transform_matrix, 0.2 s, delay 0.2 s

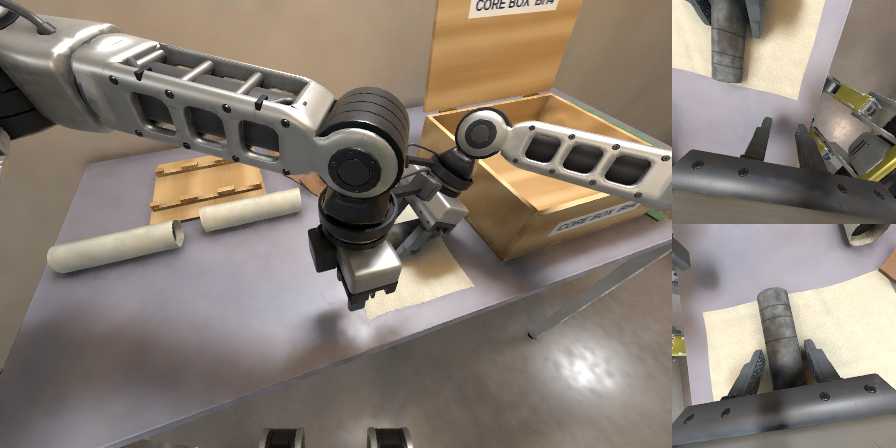R 419 -100 19, -14 45 -88, 95 30 0, 56. L 293 -19 77, 0 0 -100, -95 -30 0, 34. Base. Head 0 49. Camera 118 0 398, 66 0 -75, 0 -100 0
right matrix: -0.264 0.955 -0.138 0.419 0.841 0.298 0.452 -0.100 0.473 0.003 -0.881 0.019; gripper: 0.056
left matrix: 0.298 -0.955 -0.001 0.293 -0.955 -0.298 0.004 -0.019 -0.004 0.000 -1.000 0.077; gripper: 0.034
base: 0.000 0.000 0.000
head: -0.002 0.850

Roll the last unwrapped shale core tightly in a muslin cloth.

right matrix: -0.264 0.955 -0.137 0.418 0.844 0.298 0.445 -0.100 0.466 0.002 -0.885 0.052
